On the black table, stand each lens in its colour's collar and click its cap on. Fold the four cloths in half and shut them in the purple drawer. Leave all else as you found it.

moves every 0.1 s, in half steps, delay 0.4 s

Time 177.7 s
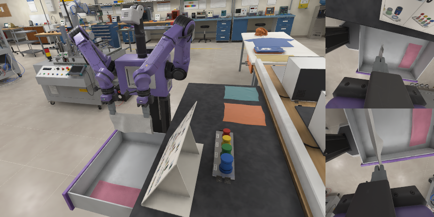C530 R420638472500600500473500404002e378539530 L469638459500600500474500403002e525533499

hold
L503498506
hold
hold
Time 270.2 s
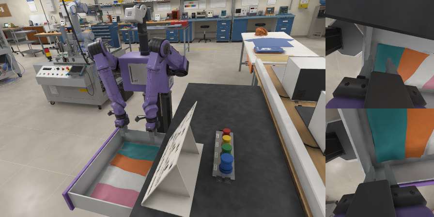C530 R425689496500600500472500404044e405558520 L474689482500600500472500404045e493555496

R496396482 L494396483e568456539
R496422486 L496424486
L499454492
hold
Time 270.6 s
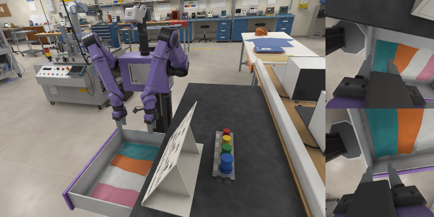C530 R424672493500600500472500404045e396548528 L473672479500600500472500404045e505545501

hold
hold
hold
B501500500
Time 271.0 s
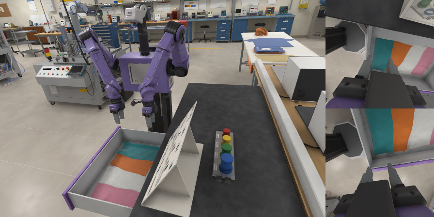C530 R423661492500600500472500404045e390543536 L472661478500600500472500404045e514539506

B509500500
B524500500
B540500501
B551500501
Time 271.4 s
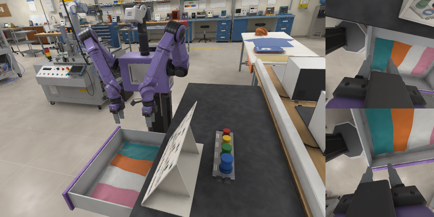C530 R423661491500600500472500404045e390543536 L472661477500600500472500404045e514539506

B555500501
B550500501
L501498504 B538500501
B521500501
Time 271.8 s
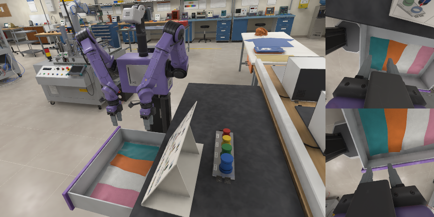C530 R421660481500600500472500404045e388543528 L470660467500600500472500404045e512539498

hold
hold
hold
hold
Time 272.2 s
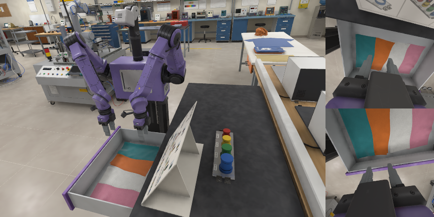C530 R415661462500600501472501404045e382543508 L464661448500600501472501404045e507539479

hold
R478502501505512495500 L503486495
R459502508509526491500 L509468495
R441504510512536488500 L515452494
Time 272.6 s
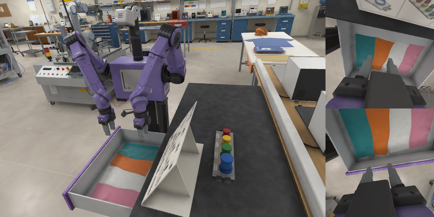C530 R416660463500600500473500404045e382543507 L465660449500600500472500404045e506539477

R433506511514542486500 L515448492
R430506508516542486500 L517448490
R430506508516544486500 L516448488
R431506510516544486500 L516446488
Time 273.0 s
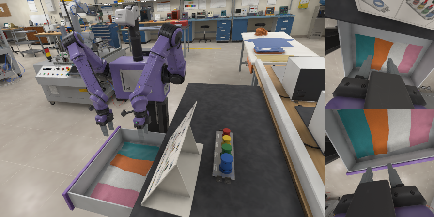C530 R412661463502600503466503406045e379543507 L465658448500600500472500404045e507538478

R433506509516544486500 L517446490e542490522
R431504510516542486500 L517446490e541490520
R430504508516542486500 L517446490e539492521
R430504508516542486500 L516446488
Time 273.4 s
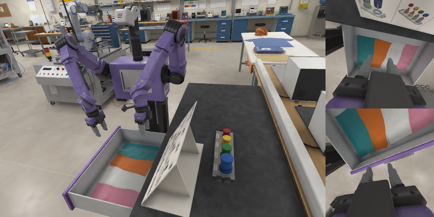C530 R402662464512599509447514417045e369546510 L468650446500600500472500404045e513536482

R432506507516544488500 L517446490
R432504507516544488500 L517446490
R432504507516544486500 L517448490
R430504508516542486500 L517448490
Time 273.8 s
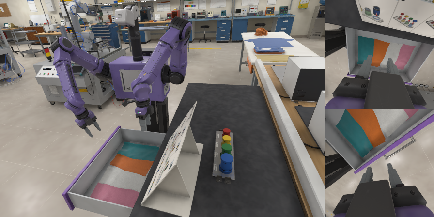C530 R391662465522597514431525432045e360549513 L470642444500600500472500404045e520534485

R434508505516542486491 L515450490
R449522497512540482500 L511462492
R468540490509538477500
R484556484504536473500
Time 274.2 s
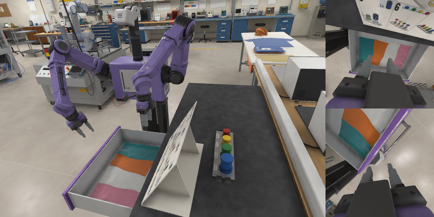C530 R381663466532593515420536452045e352553517 L473634443500600500472500404045e524533489

R491564479502534471500
R493566479500534472500
R493566479500534472500
R493564479500536472500
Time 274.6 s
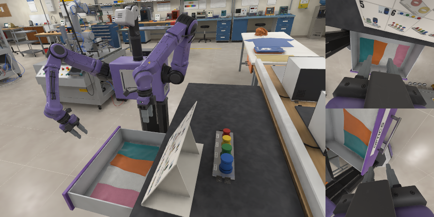C530 R373666466545588513416547472036e346558519 L474628442500600500472500404045e527532492

R493564477500536472500
R493564477500536472500
R493564477500534472500
R491564477502534471500
